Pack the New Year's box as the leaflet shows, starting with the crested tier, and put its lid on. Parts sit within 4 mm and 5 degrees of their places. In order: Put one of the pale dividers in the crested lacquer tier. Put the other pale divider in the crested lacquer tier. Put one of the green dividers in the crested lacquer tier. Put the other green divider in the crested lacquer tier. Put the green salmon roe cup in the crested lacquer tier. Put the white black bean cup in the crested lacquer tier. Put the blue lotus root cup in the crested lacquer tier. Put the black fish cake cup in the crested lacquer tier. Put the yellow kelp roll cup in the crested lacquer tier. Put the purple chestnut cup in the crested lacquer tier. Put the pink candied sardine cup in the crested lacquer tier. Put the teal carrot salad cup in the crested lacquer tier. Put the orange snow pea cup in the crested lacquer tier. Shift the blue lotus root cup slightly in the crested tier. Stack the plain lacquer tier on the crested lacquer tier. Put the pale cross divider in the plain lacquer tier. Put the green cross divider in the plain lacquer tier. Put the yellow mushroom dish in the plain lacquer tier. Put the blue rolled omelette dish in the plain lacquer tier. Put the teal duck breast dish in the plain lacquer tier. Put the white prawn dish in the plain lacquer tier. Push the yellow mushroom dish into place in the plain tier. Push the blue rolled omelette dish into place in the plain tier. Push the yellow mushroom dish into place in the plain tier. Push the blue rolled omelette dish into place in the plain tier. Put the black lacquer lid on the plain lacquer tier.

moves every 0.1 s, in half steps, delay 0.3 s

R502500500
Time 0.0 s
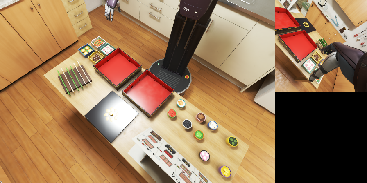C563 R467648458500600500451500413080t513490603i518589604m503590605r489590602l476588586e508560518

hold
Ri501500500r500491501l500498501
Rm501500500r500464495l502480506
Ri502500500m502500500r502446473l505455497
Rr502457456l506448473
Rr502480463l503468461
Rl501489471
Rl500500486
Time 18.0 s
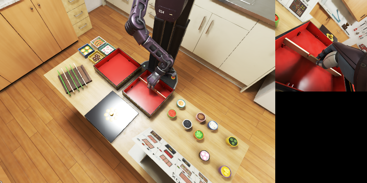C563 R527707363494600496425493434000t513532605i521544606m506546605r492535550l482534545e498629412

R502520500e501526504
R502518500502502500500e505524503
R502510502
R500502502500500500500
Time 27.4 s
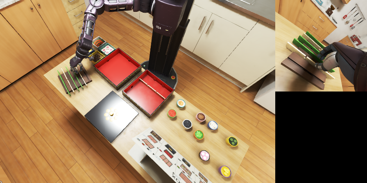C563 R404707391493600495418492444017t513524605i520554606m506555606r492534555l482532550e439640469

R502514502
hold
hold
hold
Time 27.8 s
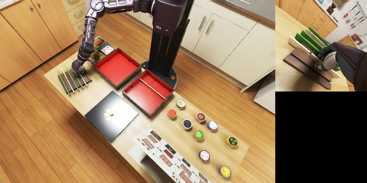C563 R404712391493600495417492444017t513524605i520554606m506555606r492534555l482532550e440643468

hold
Rt500504500i500497500m499497500
Rt500507500i500494500m499494500
Ri500494500m500494500
Rt500506500i500494500m500494500
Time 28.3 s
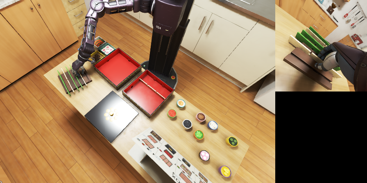C563 R404712391493600495417491444017t513524605i520554606m506554606r492534555l482532550e440643468

Rt500506500i500494500m500494500
Rt499506500i500494500m500494500
Rt500504499i500497499m500498499
Rt500507497i499496498m500497498r500500498l500501499
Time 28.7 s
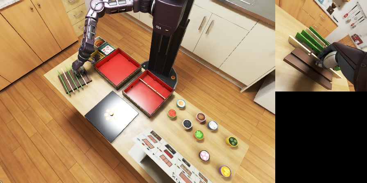C563 R404712391493600495417491444003t513532605i520548606m505547606r492534555l482532550e440643468

Ri499497497m500497497l501500498
R504486501t501508497i499498498r500500497
R504466501t501507497l500500498
R516442497e500468508
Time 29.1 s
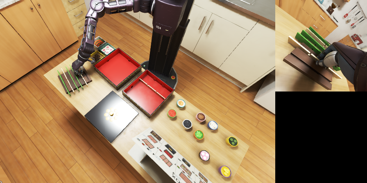C563 R404712391493600495417491444000t513532605i520545606m505546606r492534554l482533549e440643468

R531430492r500500498l500500498
R559438480
R583456469
R598474461
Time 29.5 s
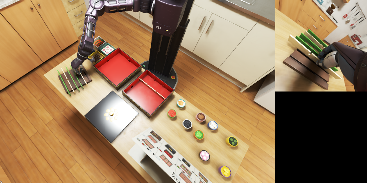C563 R406704391493600495418491444000t513533604i520546605m506546605r492534552l482533547e439638470

R604484460m499498499r500501499l500501499e515478456
R606488460
R604488460
R604490460
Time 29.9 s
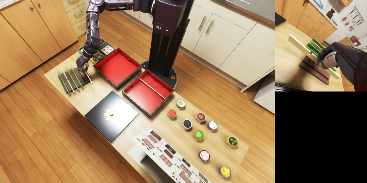C563 R423696384493600495417491444000t513533604i520546605m506546605r492534551l482533546e442634464

R604488460500502500500e532488436
R605488462e545468430
R606488460e554460428
R605488462e561460430
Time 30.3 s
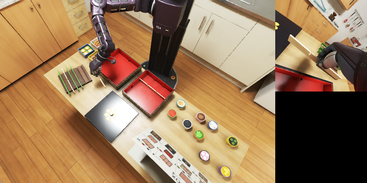C563 R444694376493600495417491444001t513533604i520546605m505546605r492535550l482534545e447631452

R605488462e571458430
R604488460e580460432
R602488461e585464438
R602488461502502500500e584480442
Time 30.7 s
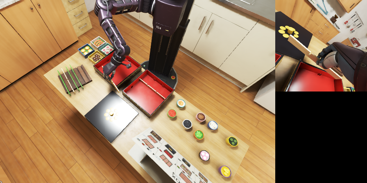C563 R466692368492600495417491445001t513533604i520546605m505546605r492535550l482534545e460623437

R603488463
R603490463500500500500
R601494463
R597502464e567530460
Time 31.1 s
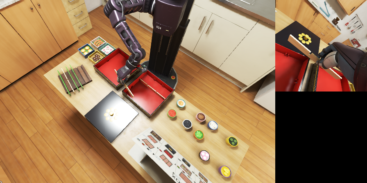C563 R487689360492600496416491446001t513533604i520546605m505546605r492535550l482534545e478618424

R585512468e566532464
R563522477
R538528488
R520524496
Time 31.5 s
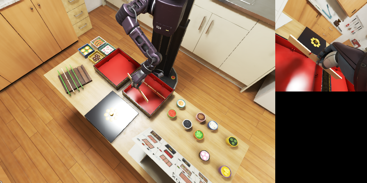C563 R508689352492600496416491446001t513533604i520546605m505546605r492535550l482534545e492623416

hold
hold
hold
hold
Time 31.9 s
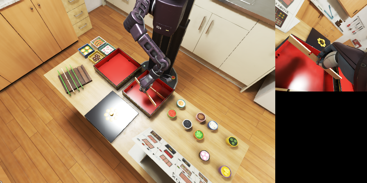C563 R515694350492600496417491446001t513533604i520546605m505546605r492535550l482534545e497627414

hold
R500500500500502500500
hold
Rt502505499i499496499m500497499
R500498502
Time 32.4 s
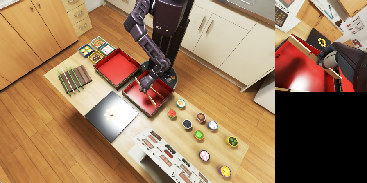C563 R515694350492600496416491446001t513533604i520546605m505546605r492535550l482534545e497627414

hold
hold
R502510500504498497500
R502522500507496494500
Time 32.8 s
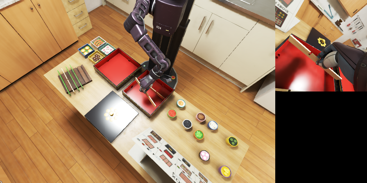C563 R515694350492600496416491446001t513533605i520546606m505546605r492535550l482534545e497628414

R500528500505488497500e482528500
R500530502502478500500e470534502
R502530502500472500500e468536503
R502528502500472500500e467532507
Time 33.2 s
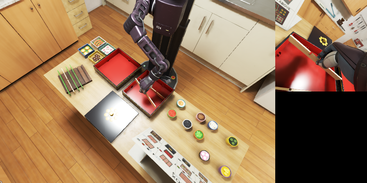C563 R515698349495600499418495443001t513533605i520546606m505546605r492535550l482534545e496631413

R502522502500476500500e475524505
R502518502500482500500
hold
hold
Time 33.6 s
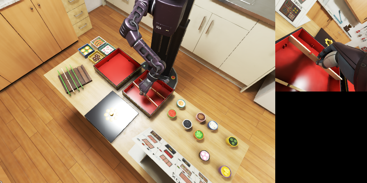C563 R515704350495600499431496428001t513533605i520546606m505546605r492535550l482534545e489637414

hold
R500500502500498498500t500506498i499496498m500498499
R500500502499496496500
R500500500
R500500500
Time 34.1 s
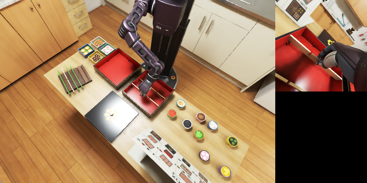C563 R515705349495600498433496426001t513533605i520546606m505546605r492535550l482534545e488638415

hold
hold
hold
R502496502502500502500
